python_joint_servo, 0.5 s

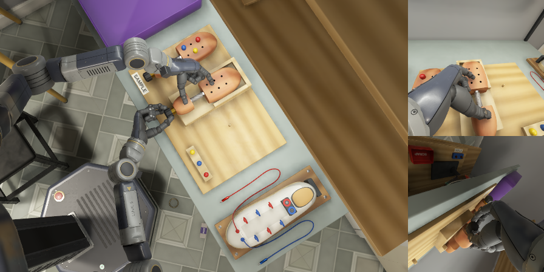R joints 23 23 -90 89 -33 -38 -40, 490 94 65, 99 -5 -16, -2 93 -37, 25, tips 15 26 125, 24 66 126, 6 65 125, -10 42 57, -22 42 52. L joints 40 48 -66 74 62 -50 34, 610 94 101, -3 -66 -75, -100 -4 8, 61, tips 19 5 124, 15 -97 125, 6 -44 74, -10 -40 66, -21 -39 60. Torso joints 574. Base. Camera 421 -196 1329, 10 13 -99, 83 -56 1
right.servo_j([0.403, 0.408, -1.577, 1.559, -0.577, -0.663, -0.694])
right.gripper.move(0.025)
right.move_thumb(0.015, 0.026, 0.125)
right.move_index(0.024, 0.066, 0.126)
right.move_middle(0.006, 0.065, 0.125)
right.move_ring(-0.010, 0.042, 0.057)
right.move_little(-0.022, 0.042, 0.052)
left.servo_j([0.696, 0.835, -1.150, 1.295, 1.086, -0.869, 0.599])
left.gripper.move(0.061)
left.move_thumb(0.019, 0.005, 0.124)
left.move_index(0.015, -0.097, 0.125)
left.move_middle(0.006, -0.044, 0.074)
left.move_ring(-0.010, -0.040, 0.066)
left.move_little(-0.021, -0.039, 0.060)
torso.move(0.574)
base.move(0.000, 0.000, 0.000)

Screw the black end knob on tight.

right.servo_j([0.187, 0.631, -1.557, 1.554, -0.235, -1.001, -1.005])
right.gripper.move(0.035)
right.move_thumb(0.015, 0.020, 0.125)
right.move_index(0.024, 0.073, 0.126)
right.move_middle(0.006, 0.072, 0.125)
right.move_ring(-0.010, 0.043, 0.057)
left.servo_j([0.698, 0.807, -1.167, 1.280, 1.059, -0.827, 0.560])
left.gripper.move(0.046)
left.move_thumb(-0.007, -0.016, 0.122)
left.move_index(0.014, -0.095, 0.126)
torso.move(0.573)
